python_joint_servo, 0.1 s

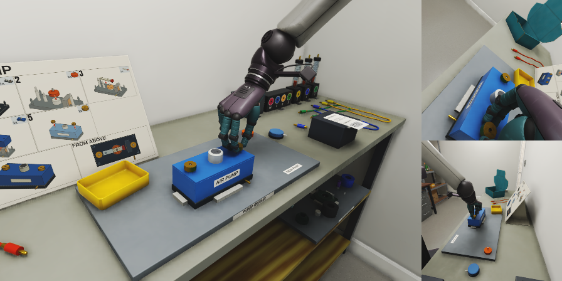R joints 17 76 33 81 4 39 -113, 517 154 99, 1 0 -100, -27 96 0, 18, tips 15 29 125, 23 62 125, 6 63 126, -10 41 61, -21 40 55. Torso joints 891. Camera 72 455 369, 80 -41 -45, -43 -90 5
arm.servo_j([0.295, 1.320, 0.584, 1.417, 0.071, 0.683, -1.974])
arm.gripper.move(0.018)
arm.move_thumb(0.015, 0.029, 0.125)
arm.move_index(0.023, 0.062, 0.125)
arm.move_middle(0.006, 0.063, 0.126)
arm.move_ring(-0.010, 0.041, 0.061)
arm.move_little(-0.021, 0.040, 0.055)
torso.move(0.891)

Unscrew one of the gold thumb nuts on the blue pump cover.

arm.servo_j([0.141, 1.408, 0.580, 1.126, -0.156, 1.158, -2.280])
arm.gripper.move(0.004)
arm.move_thumb(0.015, 0.034, 0.124)
arm.move_index(0.023, 0.060, 0.125)
arm.move_middle(0.006, 0.061, 0.125)
